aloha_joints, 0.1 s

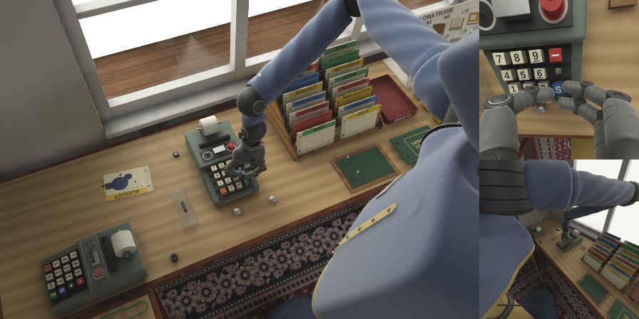R joints 79 42 -117 115 -57 -22 -76, 585 -193 81, 5 6 -100, -59 -80 -8, 8, tips 0 -19 159, 15 15 161, -15 8 159. Torso joints 907. Base. Camera 177 454 1357, 30 -45 -84, -80 -60 3
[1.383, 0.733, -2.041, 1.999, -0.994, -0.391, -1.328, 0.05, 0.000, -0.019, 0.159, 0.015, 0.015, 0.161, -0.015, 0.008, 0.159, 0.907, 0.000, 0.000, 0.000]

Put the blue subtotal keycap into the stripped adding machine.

[1.377, 0.732, -2.042, 1.994, -0.989, -0.395, -1.332, 0.00, 0.000, -0.015, 0.157, 0.015, 0.009, 0.158, -0.015, 0.008, 0.158, 0.907, 0.000, 0.000, 0.000]
